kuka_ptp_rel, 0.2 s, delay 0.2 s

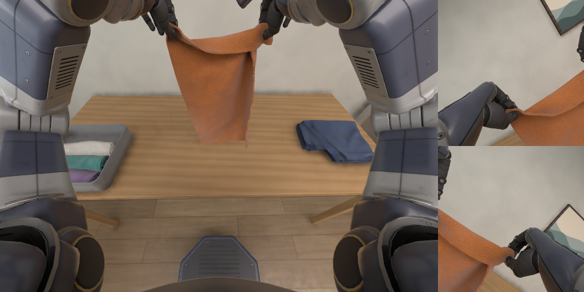R joints 30 102 -43 105 44 -100 49, 525 -109 1320, 59 1 -81, 81 6 59, 1, tips 13 43 122, 22 59 125, 5 59 125, -13 54 122, -28 56 109. L joints 30 100 -40 105 44 -99 54, 524 106 1326, 58 -11 -80, -81 -1 -59, 0, tips 16 -39 125, 22 -50 126, 4 -51 127, -13 -47 122, -27 -49 109. Torso joints 570. Base. Head 0 52. Camera 109 0 1424, 62 0 -79, 0 -100 0

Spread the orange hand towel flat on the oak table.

R: PTP_REL {A1 0.22, A2 0.95, A3 -0.52, A4 1.82, A5 0.62, A6 -1.93, A7 -0.98}
R: GRIP(0.0)
L: PTP_REL {A1 0.52, A2 -0.70, A3 0.70, A4 2.41, A5 0.34, A6 -1.33, A7 1.08}
